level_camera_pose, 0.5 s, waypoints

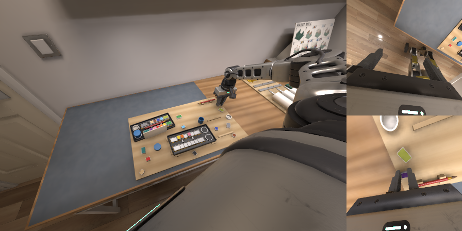R 292 508 523, 0 100 0, -97 0 -26, 18. L -394 214 -31, 0 100 0, 83 0 56, 110. Base. Head -34 50. Camera 535, 0 77 64, 100 0 0
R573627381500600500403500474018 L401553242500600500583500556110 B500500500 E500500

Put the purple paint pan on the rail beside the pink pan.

R573619381500600500405500469000
